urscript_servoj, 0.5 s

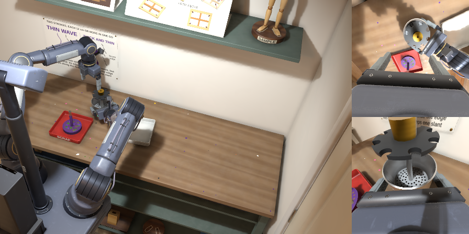R joints -9 72 7 84 135 28 -1, 626 121 44, 57 72 -41, 78 -62 0, 107. L joints 6 49 36 61 -45 87 -166, 592 155 225, 1 0 -100, -25 -97 0, 101. Torso joints 513. Base. Camera -615 -737 1520, 66 23 -72, 41 -91 8
servoj([-0.1560, 1.2507, 0.1299, 1.4687, 2.3491, 0.4836, -0.0104]) # right
rq_move(6) # right
servoj([0.1004, 0.8503, 0.6301, 1.0597, -0.7884, 1.5161, -2.8994]) # left
rq_move(21) # left
set_torso([0.513])
set_base([0.000, 0.000, 0.0000])

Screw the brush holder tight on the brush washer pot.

servoj([-0.2276, 1.3191, 0.1569, 1.2821, 2.3680, 0.3690, 0.0397]) # right
rq_move(29) # right
servoj([0.2339, 0.6126, 0.6490, 1.2697, -0.6868, 1.5114, -2.8005]) # left
rq_move(1) # left
set_base([0.000, 0.000, -0.0002])
